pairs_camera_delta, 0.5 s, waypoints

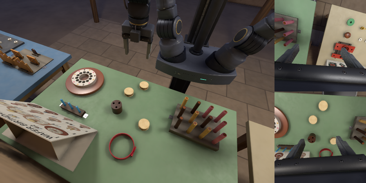R 0 -162 570, -3 62 78, 96 24 -16, 82. L 572 52 434, -3 62 78, 96 24 -16, 110. Base. Camera 659, 3 -62 -78

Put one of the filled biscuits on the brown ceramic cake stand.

R: position x=+12 y=+114 z=+27 rotation rx=-0.2 ry=+0.0 rz=+0.0 | L: position x=+0 y=+0 z=+0 | base forward=+0 left=+0 turn_left=+0.0
